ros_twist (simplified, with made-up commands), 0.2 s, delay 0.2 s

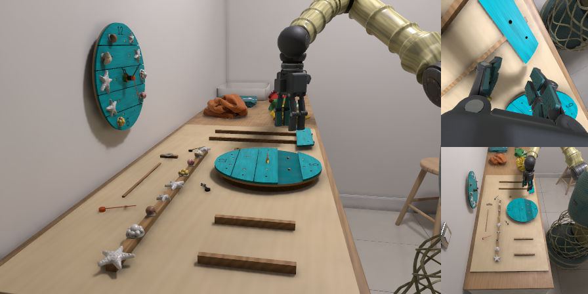R 507 -293 94, 0 1 -100, -36 93 1, 58. Base. Camera 775 709 317, -6 -96 -28, -100 6 -1

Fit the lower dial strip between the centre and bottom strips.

twist: {linear: {x: -0.099, y: -0.118, z: -0.003}, angular: {x: 0.01, y: -0.01, z: 1.32}}
gripper: {position: 0.058}
cmd_vel: {linear: {x: 0.000, y: 0.000}, angular: {z: 0.00}}
